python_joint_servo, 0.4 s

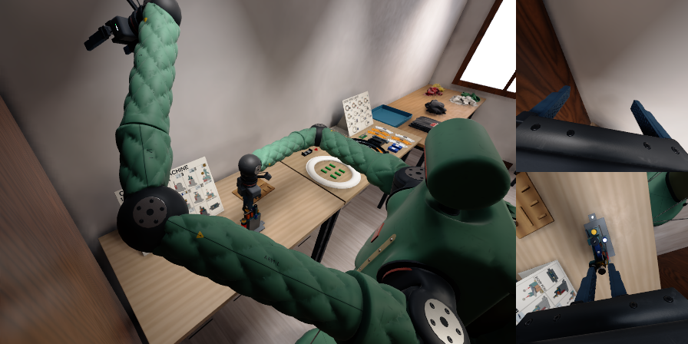R joints 80 43 -81 121 -96 96 14, 643 -110 197, 0 -1 -100, -90 44 -1, 22. L joints 109 18 -67 71 42 -90 37, 1007 77 787, 87 18 -47, 7 -97 -24, 110. Torso joints 747. Base. Camera 298 570 950, 33 -73 -60, -89 -46 6
right.servo_j([1.389, 0.749, -1.410, 2.117, -1.681, 1.675, 0.237])
right.gripper.move(0.022)
left.servo_j([1.896, 0.321, -1.164, 1.239, 0.736, -1.567, 0.648])
left.gripper.move(0.110)
torso.move(0.747)
base.move(0.000, 0.000, 0.000)

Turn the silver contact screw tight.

right.servo_j([1.437, 0.742, -1.368, 2.133, -1.610, 1.723, 0.265])
